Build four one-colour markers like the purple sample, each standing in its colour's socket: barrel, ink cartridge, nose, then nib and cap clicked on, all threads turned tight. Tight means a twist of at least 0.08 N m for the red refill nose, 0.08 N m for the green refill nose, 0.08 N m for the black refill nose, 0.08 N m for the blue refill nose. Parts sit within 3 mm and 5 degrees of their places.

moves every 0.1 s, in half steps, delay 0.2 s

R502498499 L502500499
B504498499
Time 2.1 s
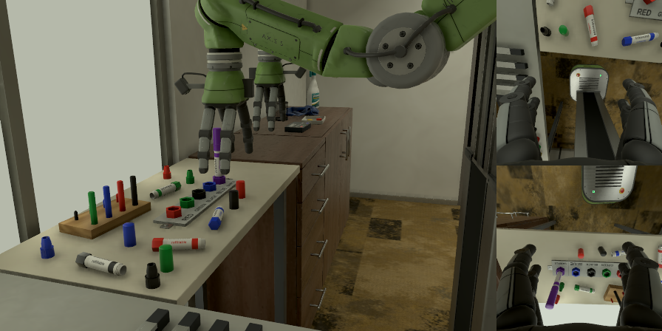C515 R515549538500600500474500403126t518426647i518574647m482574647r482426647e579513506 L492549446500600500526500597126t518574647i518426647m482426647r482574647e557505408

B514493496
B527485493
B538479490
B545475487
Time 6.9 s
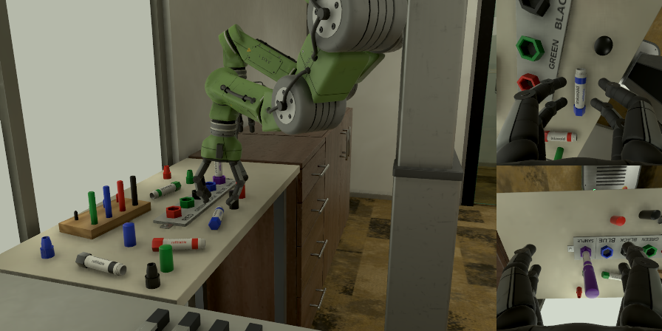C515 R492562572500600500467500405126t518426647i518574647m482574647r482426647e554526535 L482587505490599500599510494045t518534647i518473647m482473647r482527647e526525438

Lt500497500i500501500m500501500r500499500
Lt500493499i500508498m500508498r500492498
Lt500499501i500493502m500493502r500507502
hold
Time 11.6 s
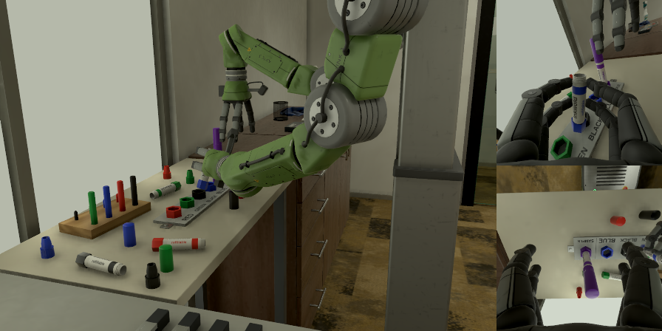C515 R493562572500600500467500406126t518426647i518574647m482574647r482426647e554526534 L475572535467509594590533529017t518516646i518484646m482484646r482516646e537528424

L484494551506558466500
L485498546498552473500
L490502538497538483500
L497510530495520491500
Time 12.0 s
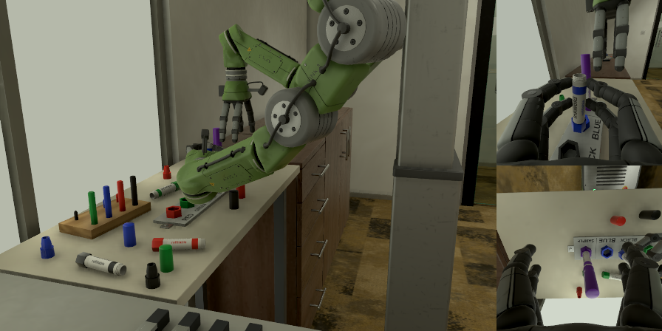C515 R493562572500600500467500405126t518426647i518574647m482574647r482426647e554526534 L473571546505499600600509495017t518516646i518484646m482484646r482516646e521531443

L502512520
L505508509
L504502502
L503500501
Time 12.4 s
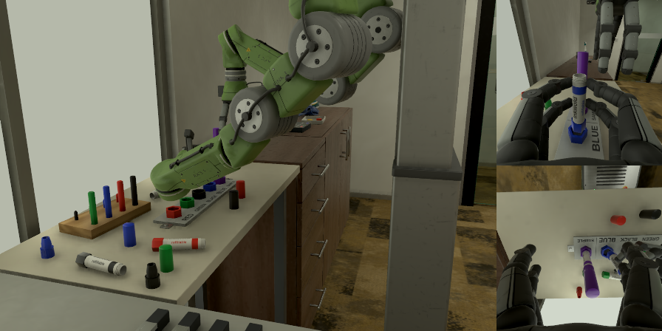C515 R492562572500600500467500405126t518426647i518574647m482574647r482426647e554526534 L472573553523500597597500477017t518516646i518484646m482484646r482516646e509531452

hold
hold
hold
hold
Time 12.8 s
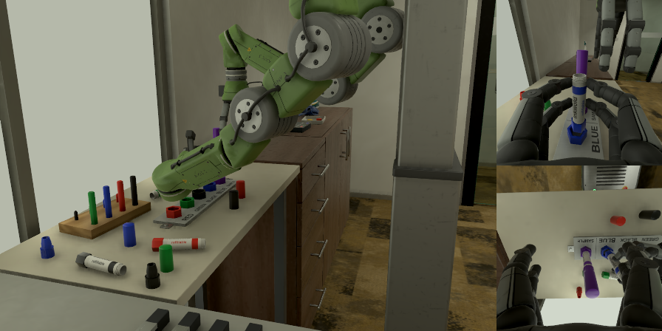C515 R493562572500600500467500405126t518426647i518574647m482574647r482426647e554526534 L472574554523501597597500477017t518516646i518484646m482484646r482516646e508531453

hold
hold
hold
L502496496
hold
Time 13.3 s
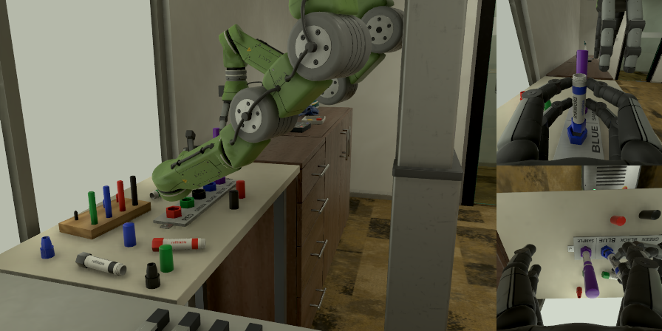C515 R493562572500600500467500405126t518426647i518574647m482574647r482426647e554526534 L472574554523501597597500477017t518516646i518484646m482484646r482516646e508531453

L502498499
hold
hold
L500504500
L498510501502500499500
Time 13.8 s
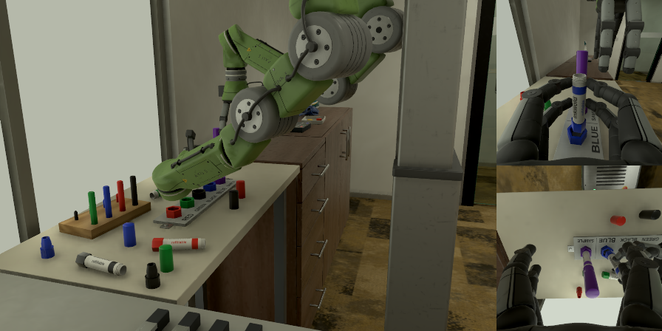C515 R492562572500600500467500405126t518426647i518574647m482574647r482426647e554526534 L472573554522501597597500478017t518516646i518484646m482484646r482516646e509531452

L498514501
L502516499501500502500
L502516499
L502518499
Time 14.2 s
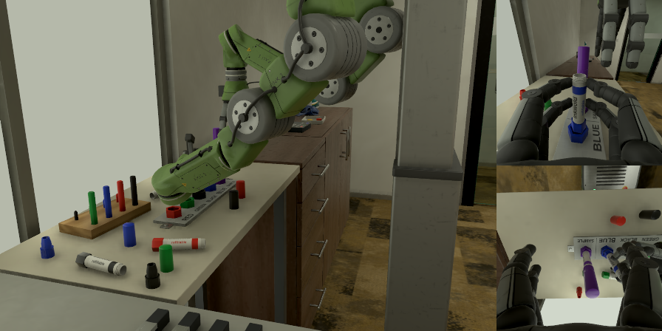C515 R492562572500600500467500405126t518426647i518574647m482574647r482426647e554526534 L472576554522500597597500478017t518516646i518484646m482484646r482516646e507532454

L502514499
L502510499
hold
L502502499
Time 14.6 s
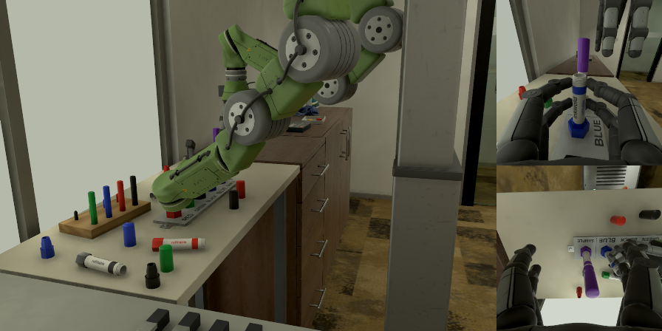C515 R492562572500600500467500405126t518426647i518574647m482574647r482426647e554526534 L472579554523499597597501477017t518516646i518484646m482484646r482516646e506532455

Li500513495r500489496
hold
hold
R490494506t500503500i500497500m500497500r500503500 Lt500494498i500509497m500509497r500492498
R477486516t500509500i500491500m500491500r500509500 Lt500498499i500503499m500503499r500498499
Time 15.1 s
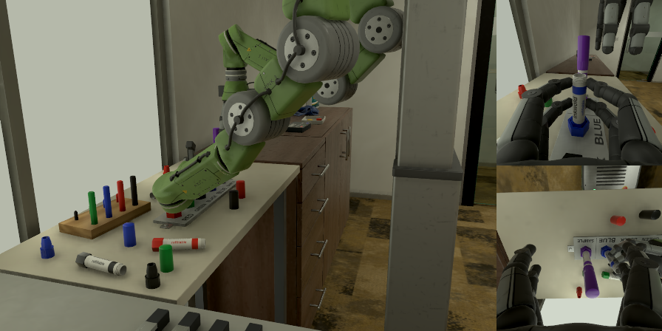C515 R492562572500600500467500405126t518426647i518574647m482574647r482426647e554526534 L472580554522500597597501478017t518516646i518484646m482484646r482516646e505533455

R461476528t500512500i500488500m500488500r500512500e459468525 Lt500501500i500499500m500499500r500501500e498502501
R449464540t500510500i500489500m500489500r500511500 L501498497t500501500i500499500m500499500r500501500
R456456547t500507500i500489500m500489500r500511500 L499490487t500502500i500498500m500498500r500502500
R473456549t500505500i500489500m500489500r500511500 L496484474t500502500i500498500m500498500r500502500
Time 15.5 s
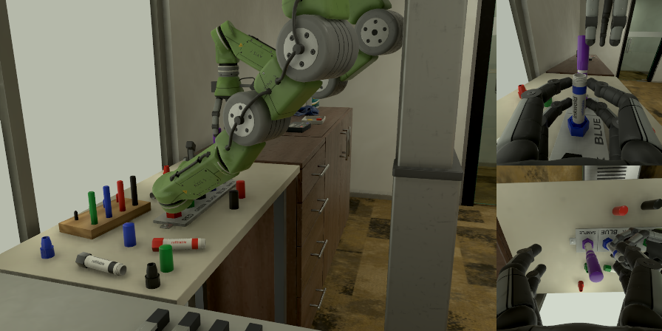C515 R486558577500600499467500405110t518437647i518563647m482563647r482437647e549522538 L472580554523500597597501477020t518518646i518482646m482482646r482518646e505533455

R503462540t500505500i500489500m500489500r500511500 L492474463501496497500t500505500i500494500m500494500r500506500
R530474531t500506500i500489500m500489500r500511500 L491472457499488494500t500505500
R541488529t500507500i500489500m500489500r500511500 L490478464496472486500t500504500
R536496537t500508500i500489500m500489500r500511500 L488488477496454477500i500498500m500498500
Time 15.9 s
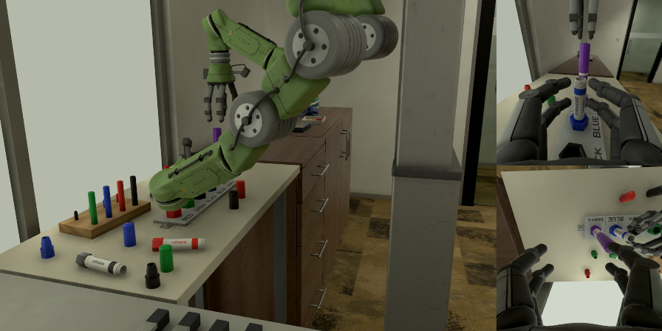C515 R482550587500600499467499406090t518444647i518550647m482550647r482450647e540514545 L470576548520500598598499480027t518522646i518478646m482478646r482522646e508532451

R517502553t500509500i500489500m500489500r500511500 L481496488494444466500
R497502562t500509500i500488500m500488500r500512500 L474502495492440458500t500501500
R491502552t500509500i500488500m500488500r500512500 L469506500490442452500
R494502534t500509500i500494500m500494500r500506500 L469508500487444447500
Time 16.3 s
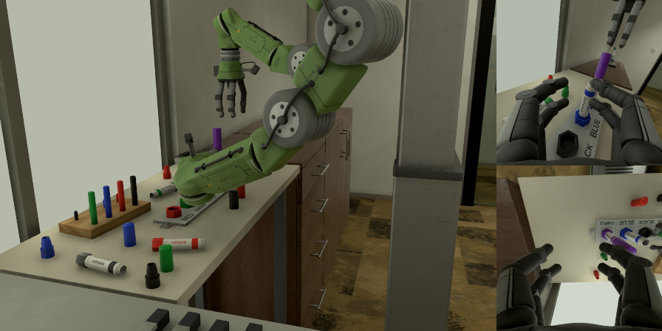C515 R488549597500600499467499406066t518455647i518537647m482537647r482463647e541513547 L465574544486505599597478515033t518524646i518475646m482476646r482524646e523531441

R498500513t500512499i500495499m500495499r500505499 L470508501483446445500
Rt500512499 L473508505482448446500
R502496496t500504499i500490498m500490498r500510498 L473506505480448447500
Rt500514496i500474492m500474492r500526492 L471506506480448447500e469438549
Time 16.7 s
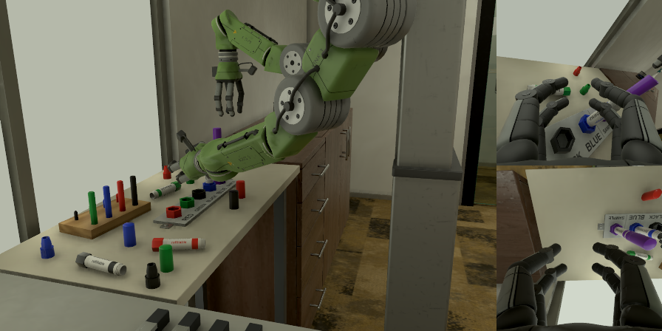C515 R486550603500600499467499405044t518468647i518528647m482528647r482472647e538513552 L457577544453528584567449554034t518525646i518475646m482475646r482524646e528525436

Rt500503501i500501501m500501501r500499501 L474506506477448446500e475480548
Rt500501501i500508502m500508502r500492502e502490496 L478510511476450444500e471504557
Rt500496502 L478508511477450446500
L476504510477448446500
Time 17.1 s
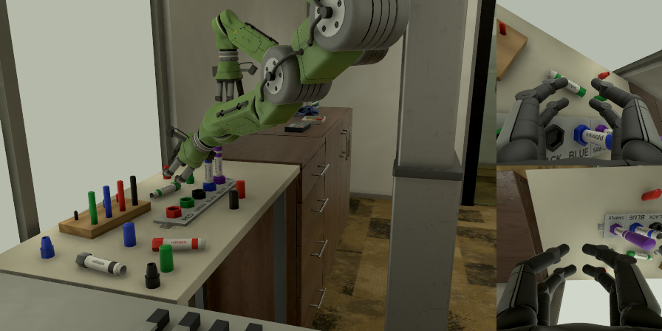C515 R486550603500600500467500405023t518477646i518516645m482516645r482484645e538513552 L450579545443560556517442579034t518525646i518475646m482475646r482524646e522514445

L478506506480446447500
L477506504482444450500
L476508503483442452500
L477504504486444453500
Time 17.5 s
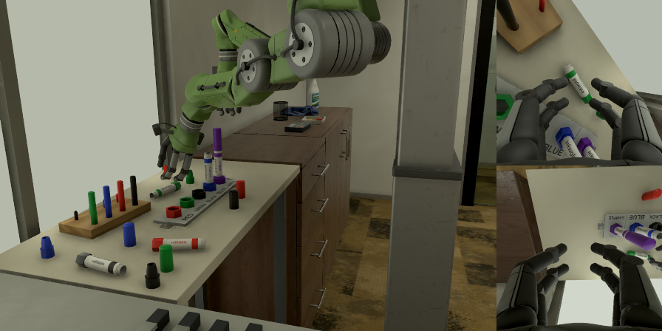C515 R486550603500600500467500405035t518474647i518525646m482525646r482475646e538511552 L445582546457587525463458583034t518525646i518475646m482475646r482524646e512510463

L477504504489452453500
L479504503492462458500
L480504502495474468500
L485506502497484479500
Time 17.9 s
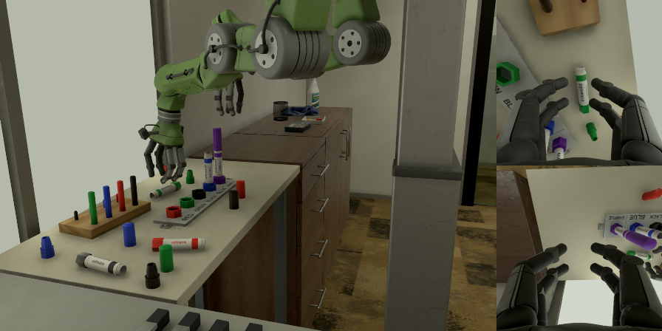C515 R486550603500600500467500406035t518474647i518526646m482526646r482474646e538511552 L441585547486599503424487563034t518525646i518475646m482475646r482524646e495503482

L493506500498492489500
L497504499
L499502498502500499500
hold
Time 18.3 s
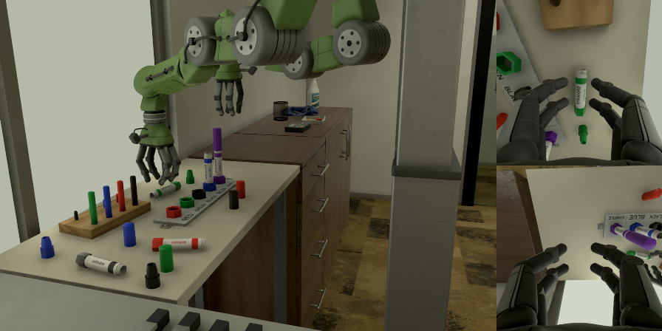C515 R486550603500600500467500405035t518474647i518526646m482526646r482474646e538511552 L439587548500600499416500554034t518525646i518475646m482475646r482524646e485499490

hold
Le512558486
Le512558486
Le512558486
Le512558486
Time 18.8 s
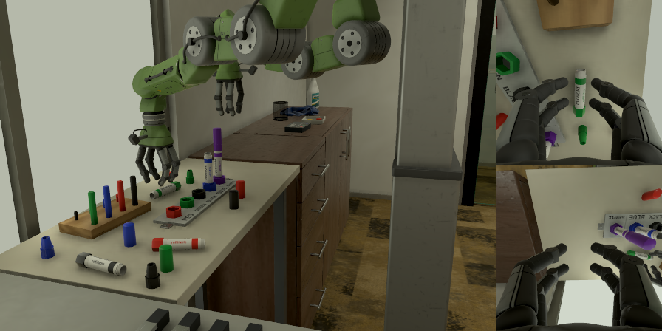C515 R486550603500600500467500405035t518474647i518526646m482526646r482474646e538511552 L438588548500600500416500554034t518525646i518475646m482475646r482524646e484499491

hold
L502498496
hold
R502498496
R501498495
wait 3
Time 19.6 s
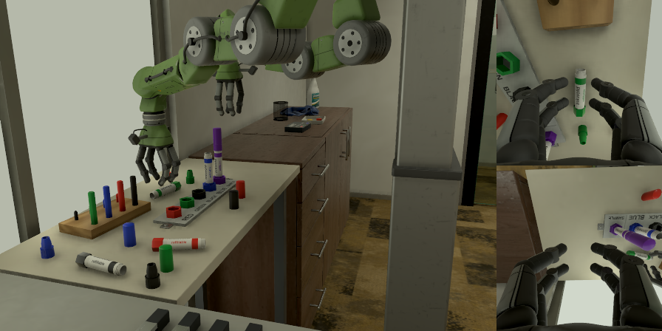C515 R486550603500600500467500406035t518474647i518526646m482526646r482474646e538511551 L439588548500600500416500555034t518525646i518475646m482475646r482524646e484499490

L502508499e499510503
L500518500
L498528501501502502500
L498532501501502502500
L502530499
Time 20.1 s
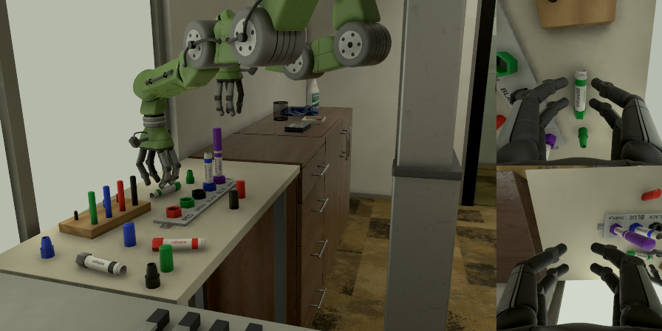C515 R486550603500600500467500405035t518474647i518526646m482526646r482474646e538512552 L439590548500600500416500555034t518525646i518475646m482475646r482524646e484501491

L501518497
L501510497
L502506496
hold
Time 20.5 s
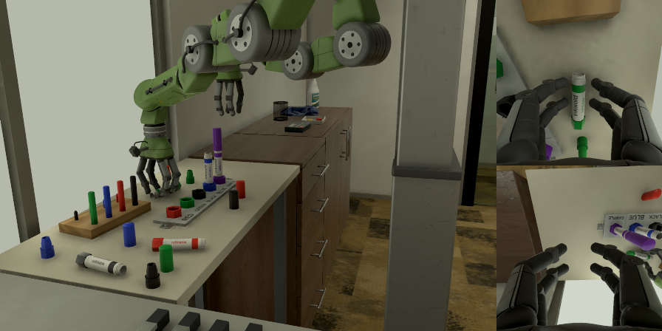C515 R486550603500600500467500405035t518474647i518526646m482526646r482474646e538512551 L438596548500600500417500555034t518525646i518475646m482475646r482524646e483503493

hold
L501498497
hold
hold
hold
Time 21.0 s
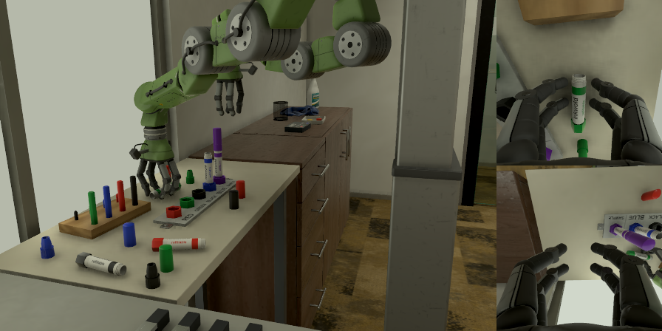C515 R486550603500600500467500405035t518474647i518526646m482526646r482474646e538512551 L438597548500600500417500555034t518525646i518475646m482475646r482524646e483503493

Lt500495500i500505500m500505500r500496500
Lt500490500i500511500m500511500r500490500
Lt500489500i500512500m500512500r500489500
Lt500499500i500502500m500502500r500498500
Lt500497498i500506497m500506497r500494498
Lt500493496i500512494m500512494r500489495
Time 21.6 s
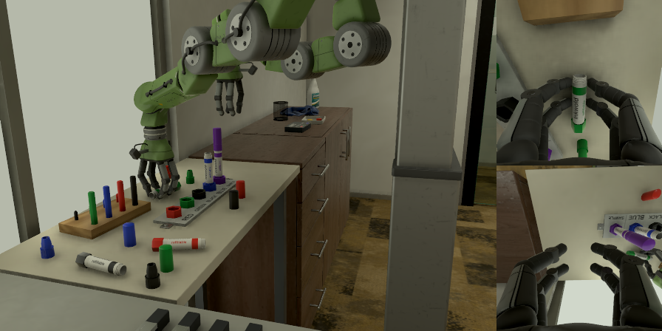C515 R486550603500600500467500405035t518474647i518526646m482526646r482474646e538512551 L438597548500600500417500555019t518517647i518482647m482483647r482518647e483503493

Lt500490496i500513494m500513494r500487494
Lt500491497i500512496m500512496r500487495
Li500511496m500511496
Lr500488496
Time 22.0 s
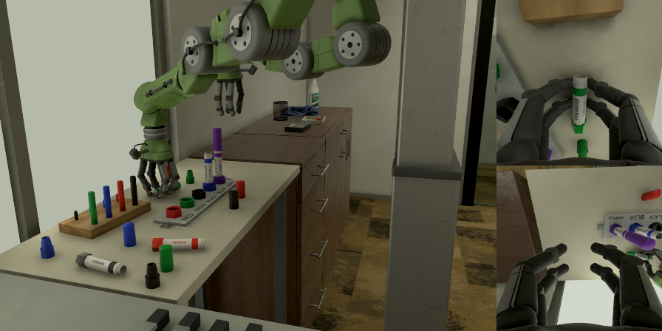C515 R486550603500600500467500405035t518474647i518526646m482526646r482474646e538512552 L438597548500600500417500555017t518517645i518484645m482484645r482517646e483503493

hold
hold
L502484496e502506496
L502468496498500501500e509510492
L504460495491502512500e521514497
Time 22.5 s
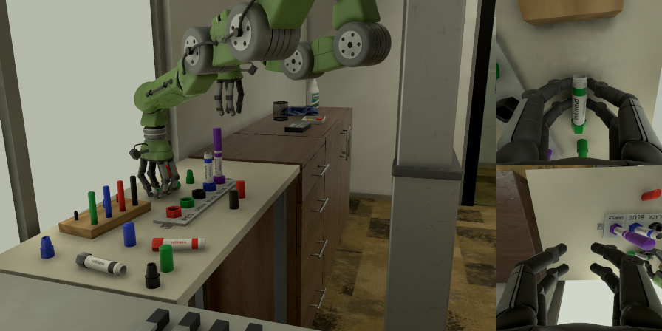C515 R486550603500600500467500405035t518474647i518526646m482526646r482474646e538512551 L438597548500600500417500555017t518516646i518484645m482484645r482517645e483503493

L509458495484504524500e536516502
L513462495476512538500e551526504
L515466491471522550500
L518470487474534555500
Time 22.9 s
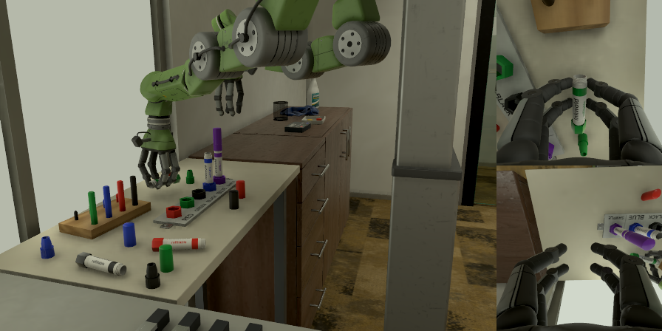C515 R486550603500600500467500405035t518474647i518526646m482526646r482474646e538511551 L438590548491599494418496557017t518516646i518484645m482484645r482516645e488507491

L520474483479542559500
L522478478485542560500
L524480474488542563500
L525482471494544564500
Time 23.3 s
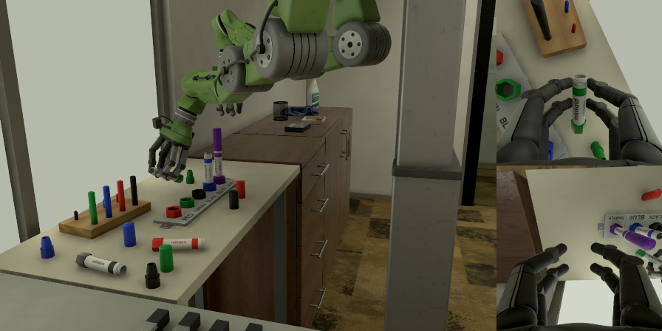C515 R486550603500600499467500405035t518474647i518526646m482526646r482474646e538512552 L441583546450585484439478576017t518516646i518484645m482484645r482516645e504515486

L526484469497546562500
L526488469501546560500
L526490466502548559500
L529490462502552559500
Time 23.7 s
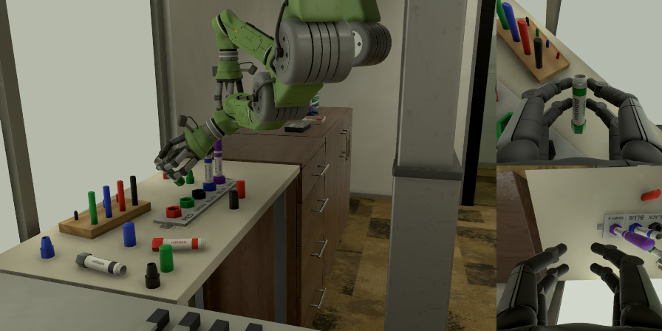C515 R486550603500600500467500405035t518474647i518526646m482526646r482474646e538512552 L445577540415553503480463591017t518516646i518484645m482484645r482516645e518527466

L531492458500554558500
L532494456495554554500
L535492453489552548500
L539494451479546538500
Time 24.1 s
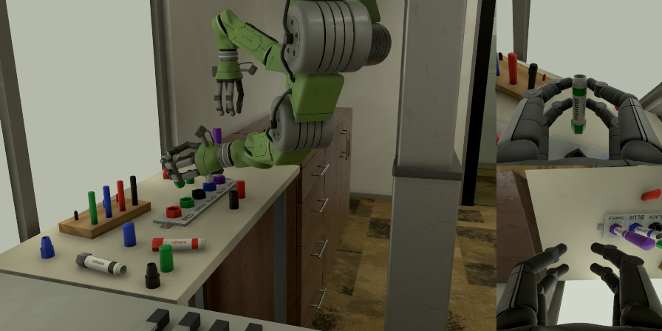C515 R486550603500600500467500405035t518474647i518526646m482526646r482474646e538512552 L450573534408514537531464588017t518516646i518484645m482484645r482516645e525535441

L540494453472538531500
L534494459476532522500
L526498466483526510500
R502498499 L514510480489516504500
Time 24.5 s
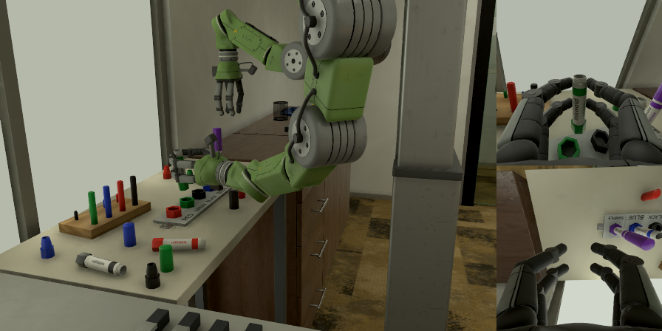C515 R486550603500600500467500405035t518474647i518526646m482526646r482474646e538512552 L458571525425497566566490574017t518516646i518484645m482484645r482516645e533536422

L504516495
L499514503
L498508504500502500500
L500504500500502500500
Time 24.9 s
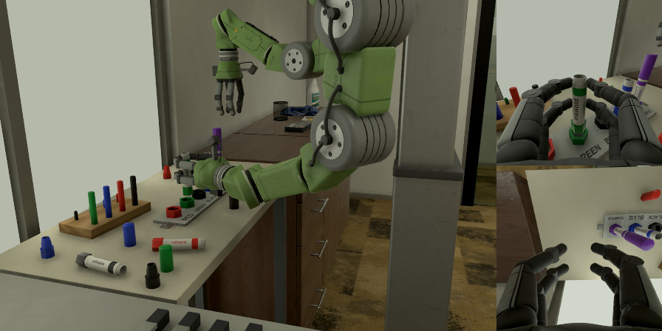C515 R486550603500600500467500405035t518474647i518526646m482526646r482474646e538512552 L462572520434500575575500566017t518516646i518484645m482484645r482516645e540535417

hold
hold
hold
hold
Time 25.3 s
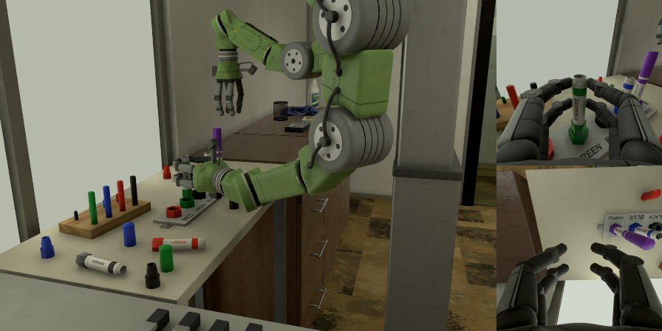C515 R486550603500600500467500405035t518474647i518526646m482526646r482474646e538512552 L461574521435500576576500565017t518516646i518484645m482484645r482516645e540536418

L499506503
L496512505
L498514504
L500518500
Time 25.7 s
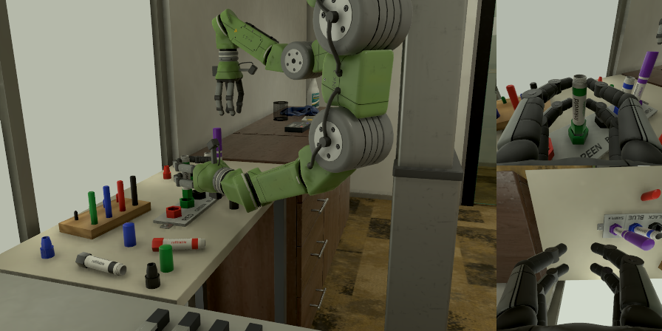C515 R486550603500600500467500405035t518474647i518526646m482526646r482474646e538512552 L461574521435500576576500565017t518516646i518484645m482484645r482516645e539536418

L502518499
L502516499
L503514498
L502508499
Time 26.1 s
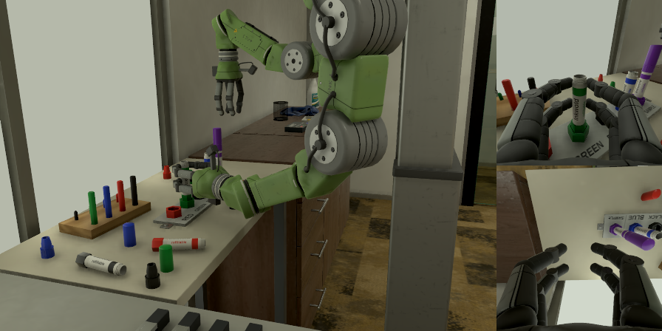C515 R486550603500600500467500405035t518474647i518526646m482526646r482474646e538512552 L461578522435500576576500565017t518516646i518484645m482484645r482516645e538538420

hold
hold
hold
Lt500496498i500506498m500506498r500494498
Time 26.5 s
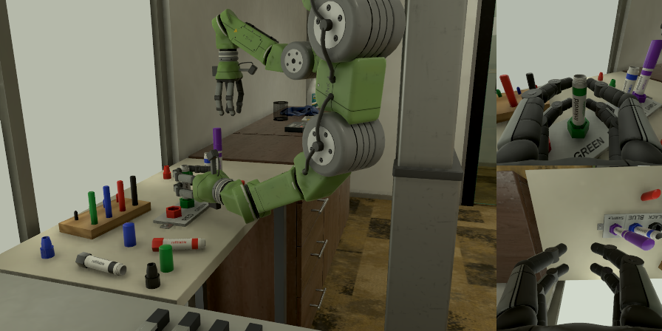C515 R486550603500600500467500405035t518474647i518526646m482526646r482474646e538512552 L461580522435500576576500565017t518516646i518484645m482484645r482516645e538538421

Lt500501500i500501500m500501500r500499500
Li500499500m500499500r500501500
Lt500501500i500498500m500499500r500501500
Lt500502500i500498500m500498500r500502500
Lt500503500i500498500m500497500r500503500
L502500499t500505500i500495500m500494500r500505500
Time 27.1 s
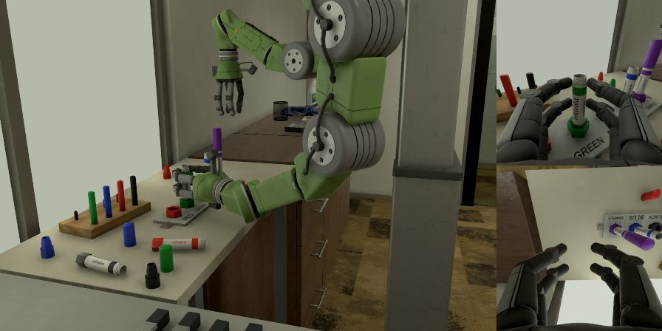C515 R486550603500600500467500405035t518474647i518526646m482526646r482474646e538512552 L461580522435500576576500565021t518518646i518482646m482482646r482518646e538538421

Li500495500r500505500
Lt500503501i500495501r500504501
Lm500498501
hold
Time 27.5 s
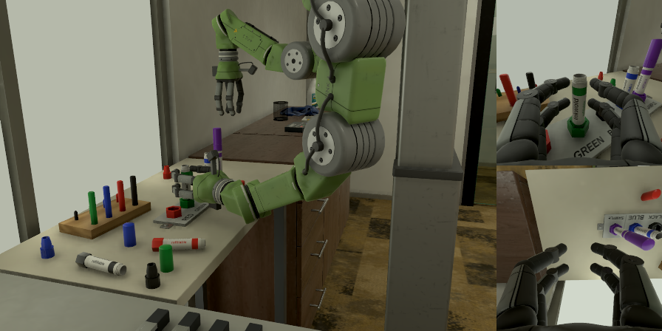C515 R486550603500600500467500405035t518474647i518526646m482526646r482474646e538512552 L461580522435500576576500565030t518523646i518477646m482477646r482523646e538538421

Lt500501500
L505494492
L513486483
L523478472
L528472465498500501500
